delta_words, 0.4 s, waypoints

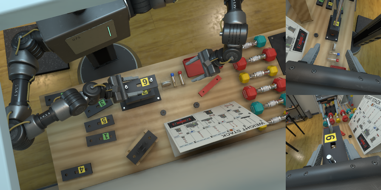R -19 996 229, 88 40 26, 28 0 -96, 56. L 226 1025 300, -62 76 -18, -28 0 96, 72. Base. Camera 1311, 0 98 18, 100 0 0

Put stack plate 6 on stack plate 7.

R left 1 down 141 tipaway 0 close 10 L left 1 B500500500
